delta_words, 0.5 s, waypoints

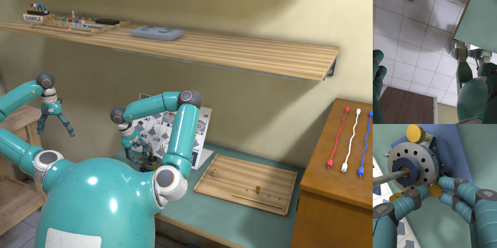R -201 835 1275, 30 95 9, -71 29 -64, 11, tips 0 -16 146, 12 13 146, -12 12 146. L -565 720 1312, 0 100 0, 98 0 -22, 126, tips 0 75 145, 12 -74 147, -12 -74 147. Camera 1815, 0 46 89, 100 0 0

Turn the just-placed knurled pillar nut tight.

R left 2 down 1 tipnear 20 ccw 62 tipright 6 open 16t500493499i500508500m500510500 L right 0
